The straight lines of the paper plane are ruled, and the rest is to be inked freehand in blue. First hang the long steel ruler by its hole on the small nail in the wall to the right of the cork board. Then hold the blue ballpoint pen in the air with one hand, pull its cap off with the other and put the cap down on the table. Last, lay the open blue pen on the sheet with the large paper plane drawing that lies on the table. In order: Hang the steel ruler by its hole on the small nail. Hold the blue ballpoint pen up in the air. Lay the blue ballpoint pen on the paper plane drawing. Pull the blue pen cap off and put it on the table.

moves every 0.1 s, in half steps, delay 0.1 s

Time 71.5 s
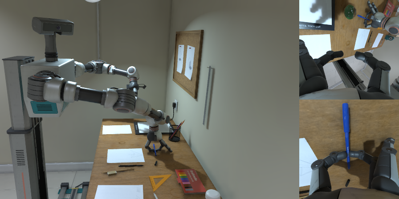C515 R515673574511599501599489512002t500487628i523591639m500507630r477595636e471574511 L476613647513582444519443420026t500523629i523397629m500479631r477397629e393563714

R500486498i500504497r500497502 L505500480498498500500
R500480498t500503499m500495498r500496503 L505500474496498498500
R500474500t500504498i500502498m500494497r500495503 L505500470496498498500
R500462502i500501499m500493496r500495503 L506498466494498498500
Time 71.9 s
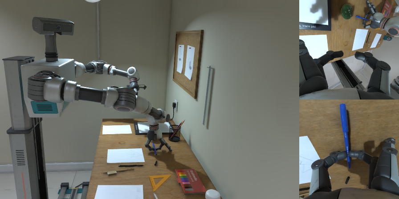C515 R515670574511599501599489512001t500487628i523592638m500506630r477591638e472572510 L477613643514581443519441421026t500523629i523397629m500479631r477397629e394563714

R498448500500502502500t500505498i500499500m500492496r500495503 L506498464494498498500
R490440498504510506500r500494503 L508500460494498498500
R482440497509518514500t500506497i500501499r500494503 L508498458494498498500
R478450497511522518500m500492495r500494503 L508498456494496498500
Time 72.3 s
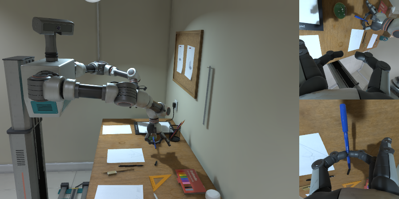C515 R513659574508600503599491507001t500487629i523587642m500506631r477584642e473565507 L479613635515578440520438424026t500523629i523397629m500479631r477397629e398564713

R476464495511524519500i500503498r500495503 L508498456494496498500
R474474495511526519500 L508500458494498498500
R472478497511528521500 L508500458494498498500e520502491
R472480497513528521500 L508500458492496498500e520498491
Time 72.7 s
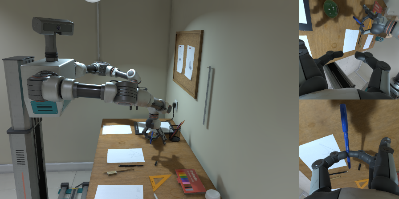C515 R507651573496599511599506488001t500487629i523586642m500506631r477579645e474562499 L480612625517575437520434428026t500523629i523397629m500479631r477397629e402566711

R472482495513526519500 L508498458492496496500
R472484495513526519500 L508498458494498496500
R474482495513526519500 L508498458494498498500
R474482495513526519500 L508500456494498498500
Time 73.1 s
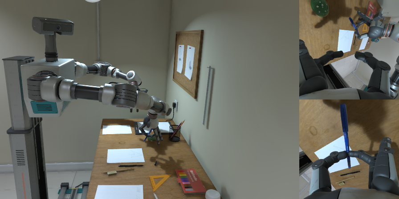C515 R501647573485596523593522470001t500487629i523586642m500506631r477579645e474563491 L482612615520572433521430431026t500523629i523397629m500479631r477397629e406566709

R472482495513526519500 L508502458494498498500
R472482495511526521500 L508502458494498498500
R472482495513526521500e494504460 L508502458494496498500
R472482497513526519500e492504458 L510504457494496498500
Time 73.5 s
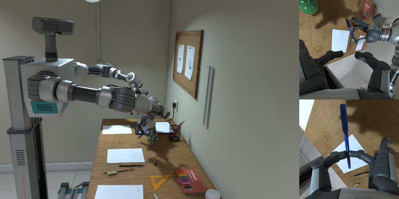C515 R495642572476591535581538455001t500487629i523586642m500506631r477579645e473565482 L484612606522568430521427435026t500523629i523397629m500479631r477397629e412568706

R472482495513528519500 L510508457496498498500
R472484495513528519500 L510510457496498498500
R472484495513526519500 L510512459496498498500
R472482495513526519500 L510516463
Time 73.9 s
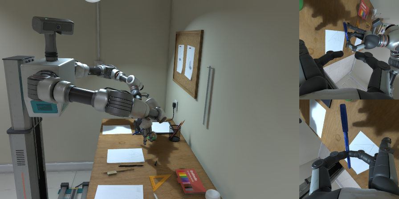C515 R488639571473583549564553444001t500487629i523586642m500506631r477579645e471566472 L486614597524566429522425438026t500523629i523397629m500479631r477397629e418569702

R472482495513526519500 L508522466
R472482495513526521500 L508522468498500500500
R470482495513526521500 L509522474
R472484495511526519500 L509520478
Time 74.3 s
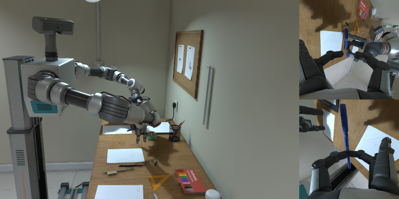C515 R482634571472574561543567439001t500487629i523586642m500506631r477579645e467569462 L488618589524565428521424439026t500523629i523397629m500479631r477397629e423572697

R474486495511524518500 L505518482
R478488497511518514500 L505516486
R484490499508514510500 L506512490
R492494500504508506500 L502506492
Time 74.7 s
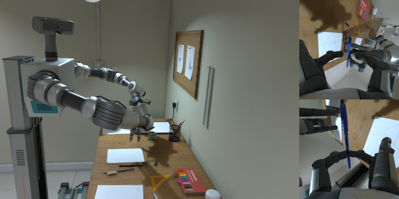C515 R477631570475565572523576439001t500487629i523586642m500506631r477579645e462573453 L490622585524565428521424439026t500523629i523397629m500479631r477397629e427575693

R498498500 L500502496
hold
hold
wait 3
Rt500511493i500505497m500483488r500503498 L503510488t500499499i500501501m500503499r500501501
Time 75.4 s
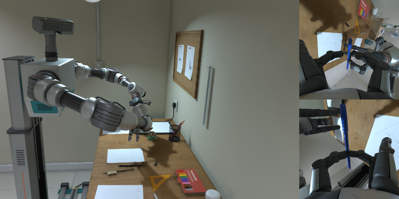C515 R476631570475564572522577439001t500487629i523586642m500506631r477579645e462573452 L490623585525565428521424439026t500523629i523397629m500479631r477397629e427575693

Rt500518486m500473476r500505497 L509520476t500493497i500504504m500511495r500504504
Rt500521484m500470471r500503498 L510528467t500498499i500501501m500504499r500501501
Rt500521484m500469471 L510530465t500492497i500503502m500511495r500503502e527504473
Rm500468470r500499500e502494500 L509526472t500502502i500498498m500495503r500498498e523506475
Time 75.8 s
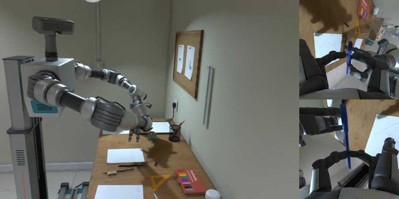C515 R476631570475564572522577439000t500488628i523591639m500506631r477582643e462573452 L492627579524565428521424439016t500519628i523399631m500485628r477399631e430577690

Rt500521483i500499500m500468469r500499501 L507518480t500502502i500498498r500498498
Rt500522482m500467467r500499501 L504508490
Ri500498501m500467466r500498501 Lm500497501
Rt500522481i500494503 L500500500t500501500
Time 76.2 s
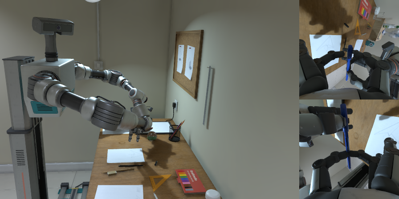C515 R476630570475564572522577439000t500489629i523589639m500506631r477581644e462572452 L493630576524565428521424439021t500520629i523398629m500481630r477398629e433578686

Rt500523481i500493504m500466465
Lt500496500m500503500
Rt500523480i500494503m500466463r500499501 Lt500495500m500505500
Lt500495500m500505500
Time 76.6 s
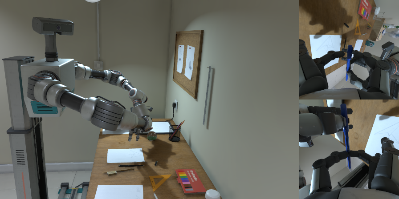C515 R476631570475564572522577439000t500489629i523582643m500506632r477579644e462572452 L493630575525565428521424439017t500518629i523398629m500483631r477398629e433578686

Lt500496500m500505500
Ri500497501r500499500 Lt500497500m500505500
Lt500497500m500505500
Lt500502500m500505500
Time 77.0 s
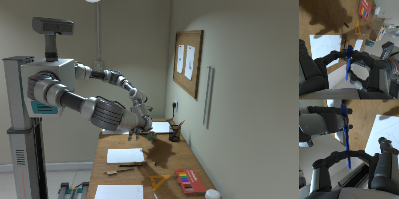C515 R476631570475564572522577439000t500489629i523578645m500506632r477578645e462572452 L493630575525565428521424439009t500515629i523398629m500488631r477398629e433578686

Lt500498498i500501501m500505497r500501501
Li500503502r500503502
Lt500496498i500504503m500504497r500504503
Lt500496498i500503503m500505497r500504503
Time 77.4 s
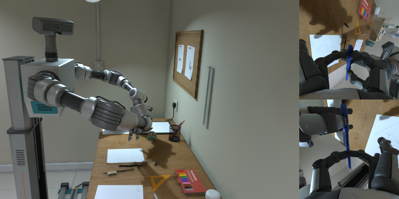C515 R476631570475564573522577439000t500489629i523577645m500506632r477578645e462572452 L493630576525565428521424439006t500514628i523400631m500490630r477400631e433578686

Lt500496498i500502502m500506497
Lt500495498i500503503m500507496r500502502
hold
Lt500494497m500509495r500503502
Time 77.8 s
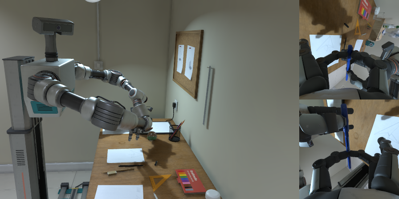C515 R476631570475564573522577439000t500489629i523577645m500506632r477578645e462572452 L493630575525565428521424439006t500514628i523402633m500490630r477402633e433578686

Li500500499r500503502
Lt500494497m500511494
hold
Lt500493496i500498498m500512493r500502501
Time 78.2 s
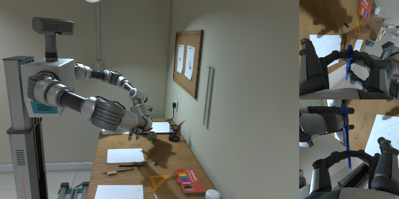C515 R476631570475564573522577440000t500489628i523577645m500506632r477578645e462572452 L493630575525565428521424439005t500513629i523406636m500491630r477405635e433578686

hold
Lt500492496m500513492r500502502
Lt500491495i500496497m500514491
Lt500490494m500515490
hold
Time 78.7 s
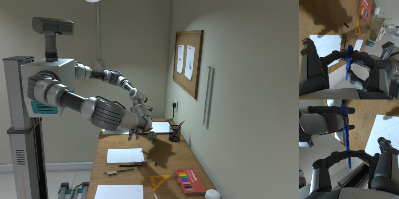C515 R476630570475564573522577440000t500489628i523577645m500506632r477578645e462572452 L493630575525565428521424439005t500513629i523407637m500491630r477407637e433578686

Lt500489494i500498498m500517489r500502501
L500500500
Rt500522482m500465462 Lt500489493i500499499m500518488
R496500498 L502500502
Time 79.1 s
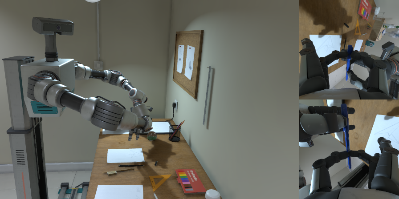C515 R476631570475564572522577440000t500489628i523577645m500506632r477578645e462572452 L493630575525565428521424439005t500513629i523408638m500491631r477409638e433578686

R494500498 L506500502t500488492m500520486r500501501
R490500496 L510500504
R486502495 L514500505
R486500495 L514500503t500486491i500497498m500521485r500502501
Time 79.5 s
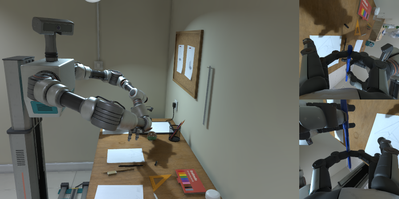C515 R475631570475564572522577439000t500489628i523577645m500506632r477578645e462572452 L494631576525565428521424439004t500513629i523408638m500491630r477410639e434578685

R484500495 L516498505
R482500495 L518498507t500485489i500498498m500521485
R480500493 L520500507
R480500493 L520500507t500484488m500522484r500501501
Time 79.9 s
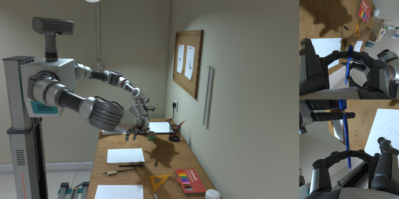C515 R471631568475564572522577439000t500489628i523577645m500506632r477578645e461572449 L498630577524565428521424439004t500513630i523406637m500492630r477412640e434580684

R484500495m500465461 L516500505t500483487i500504503m500523483
R490500496 L510500504i500506504r500502501
hold
Lt500482486m500524482r500502501
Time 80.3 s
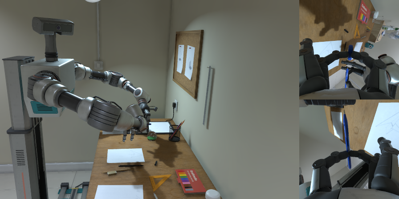C515 R468631567475564573522577439000t500489628i523577645m500506632r477578645e460571448 L501630578524565428521424439004t500513630i523410639m500492630r477414641e434581684

Lt500481485i500503501m500525481
Rt500521483m500466463r500499500 L498502502502500500500i500503502r500502501
R502502496498500500500t500518487i500498501m500469469r500498501 L490508510510502502500t500482486i500505503m500524483r500504502
R502504490496500500500t500515490i500497501m500472475r500496502 L481514519518504505500t500485488i500506503m500520487r500506503
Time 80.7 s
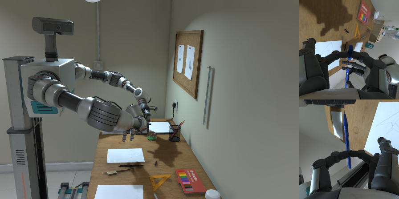C515 R468631567475564572522576439000t500489628i523577645m500506632r477577645e460571448 L501631579524566429521425438004t500513630i523414641m500492630r477415642e434580684

R501506488496500498500t500512492i500496502m500477480r500496502 L473520527526504507500t500488491m500515491r500506503
R501506488496500498500t500509495m500481485 L468524534532506506500t500490492i500504502m500512493
R501508486494500498500t500506496i500499500m500485488r500499500 L466524536536508508500t500491493i500503501m500510495
R503508484494500498500t500506497i500502499m500487490r500502499 L466526536536506508500t500492494m500508496
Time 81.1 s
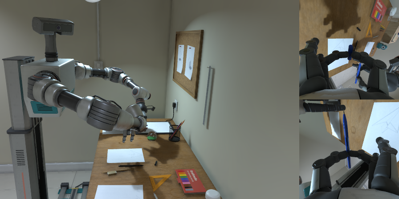C515 R469632564476568570522574436000t500488629i523573647m500506632r477573647e460570447 L493636586517582445522443421005t500514630i523421644m500492630r477421645e437570684

R503508484494500498500t500505497m500488491r500503499 L466526534536506508500t500493495m500507497
R503508484494500498500i500503499m500489492r500503499 L466526534537508510500e517458483
R503508482494500496500t500505497m500490492r500502499 L466526534537508510500t500494495m500506497e521460475
R503508482494500496500t500504498i500502499 L466526534534506508500m500506498
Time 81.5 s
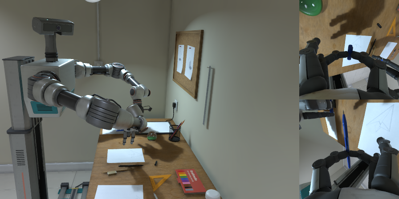C515 R469634560477571567524570433000t500488629i523576646m500506632r477576646e459568446 L486643595510594468521467408005t500513630i523422645m500491630r477422645e440561681

R503508484494500498500m500491493 L463526532534506508500
R501510486494500498500 L464530534536508508500t500495496
R501508486494500498500r500501500 L466530534536508508500m500506497
R501506486 L466532534536506508500
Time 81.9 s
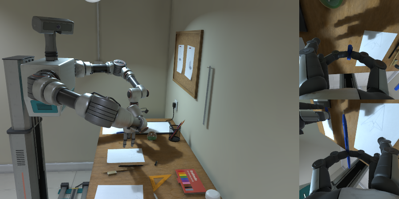C515 R470636557478574564525568431000t500488629i523577645m500506631r477577645e459566445 L479648602504599490517489402005t500513629i523422645m500491631r477422645e443558677

R501504488496500498500m500492494 L464544534534506508500
R502504490496500498500 L467556530532506508500
R502504494 L477572521524504507500m500505498e522526459
R502504494496500500500 L488580511512502503500e516540465
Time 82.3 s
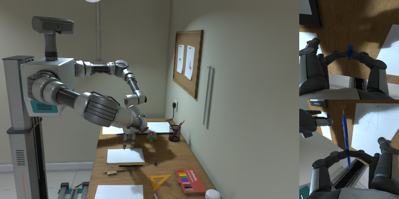C515 R470637555479576562525565429000t500488629i523577645m500506631r477578645e458565444 L471659609498599514513514402005t500513629i523422645m500491631r477422645e447558669

R502504494e502490502 L496568502504502502500e509536480
L498546502e503530488
R500500498 L498524500
hold
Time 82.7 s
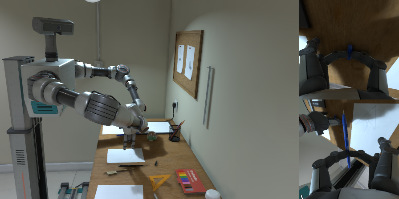C515 R470638554479577561525564428000t500488629i523577645m500506631r477578645e458564444 L470672610497598517512518402005t500513629i523422645m500491631r477422645e450566663

hold
hold
Lt500496497m500504498
Lt500499499m500501499
Lt500501500m500499500
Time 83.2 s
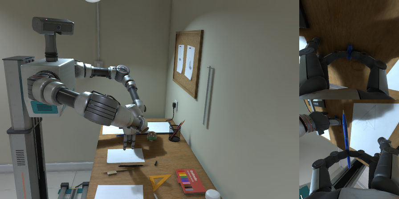C515 R471638554479577561525564428000t500488629i523577645m500506631r477578645e458564444 L470672610497598517512518402005t500513629i523422645m500491631r477422645e450566663

Lt500502500m500499500
Lt500502500m500498500
Lt500503500m500497500
Lt500505500i500492496m500493500r500492496
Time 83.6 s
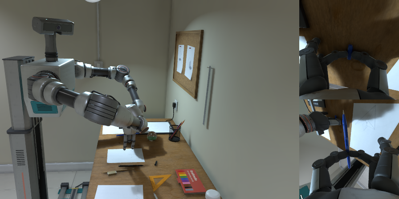C515 R471638554479577561525564428000t500488629i523577645m500506631r477578645e458564444 L470672610497598517512518402009t500515629i523422645m500489631r477422645e450566663

Lt500506500i500486493m500492500r500486492
Lt500504500i500486492m500494500r500486492
Li500487491m500497500r500487491
Li500488491r500489492
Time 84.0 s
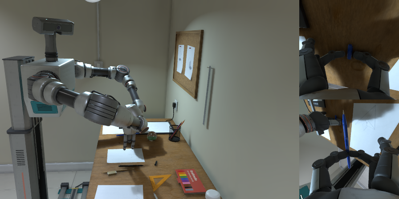C515 R470638554479577561525564428000t500488629i523577645m500506631r477578645e458564444 L470672610497598517512518402021t500520629i523410639m500482631r477410639e450566663

Lr500491493
hold
Li500498498
hold
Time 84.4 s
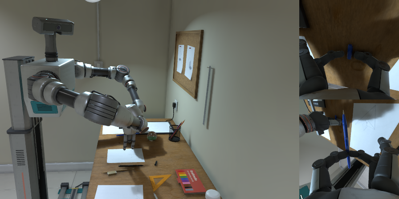C515 R470638554479577561525564428000t500488629i523577645m500506631r477578645e458564444 L470672610497598517512518402022t500521629i523398630m500481631r477398630e450566663

Li500499499
hold
R500502502498500498500 L500496500
R498506504492500496500 L500478500
R496508504486502497500 L502458502500500498500
R494512506478502493500 L504440510498502492500
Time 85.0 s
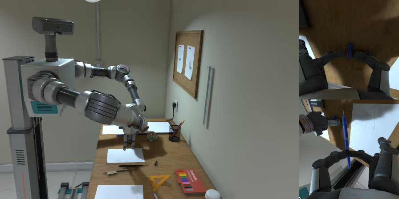C515 R470638554480578559526562426000t500488629i523577645m500506631r477578645e459563446 L470670610497598518512518402022t500521629i523398629m500481631r477398630e450565664

R492518508470502491500 L505430522497506484500
R492520508466504492500e533450570 L508438534495510478500
R492520508465504490500e530460573 L510454542495512472500
R492522510465504490500 L512462543495512470500
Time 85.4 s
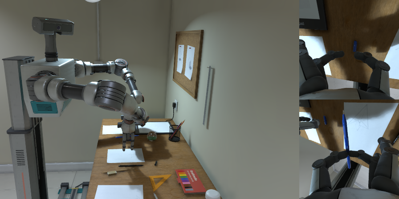C515 R469642555486589543527545415000t500488629i523577645m500506631r477578645e466553457 L472657614509598515509514401022t500521629i523398629m500481631r477398630e446555672

R494522510465504490500e526466587 L512464543493512470500e457464556
R494522508465504490500e522484583 L510468544493512470500
R492522510465504490500e518484589 L510468544495512470500
R492526510465504490500 L512468543495512470500
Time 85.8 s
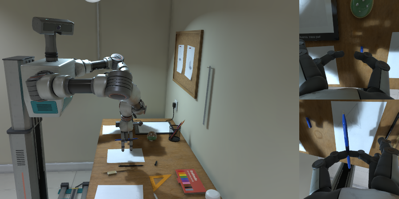C515 R468648557495599516526517405000t500488629i523577645m500506631r477578645e472546480 L475648625535593507502507400022t500521629i523398629m500481631r477398630e433546688

R492528510465504490500t500504497m500493495e510502594 L512468543493512470500e431508567
R492538510467504490500e508526588 L510470544493512470500e421522570
R492554510470504491500 L512470543492512468500e419520564
R496570506478502493500e501552570 L512470539495510470500e424516554
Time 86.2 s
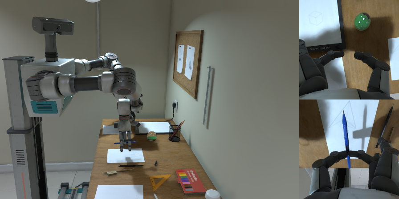C515 R466654558502600494524494403001t500488629i523577645m500506631r477578645e474548494 L478641633553585499494503400022t500521629i523398629m500481631r477398630e421548699

R498576502488502497500e500574532 L510474536495510474500e426524546
R498566500e500566510 L507480526495508480500e436526537
R500546500 L505486518497504486500e455520524
R500522500 L502492510500502492500
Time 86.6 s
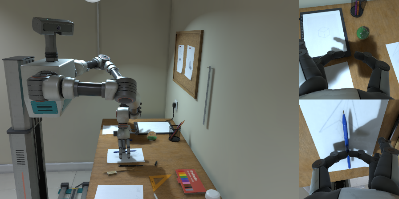C515 R466669559504598483522482404001t500487629i523577645m500506631r477578645e474561504 L480636640567573492487500401022t500521629i523398629m500481631r477398630e406552709

R500506500
hold
hold
hold
Rt500503498m500494497
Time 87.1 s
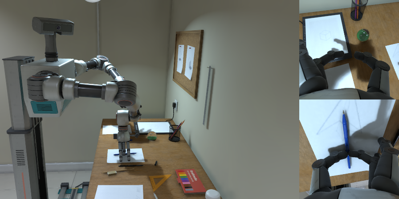C515 R466672559504598483522483404001t500487629i523577645m500506631r477578645e474563504 L480635641570571491486501401022t500521629i523398629m500481631r477398630e403553710

Rt500501499m500498499
Rt500499500m500501500
Rt500499500
Rt500498500m500502500
Rt500497500m500503500
Rt500494500i500508496m500508500r500508496
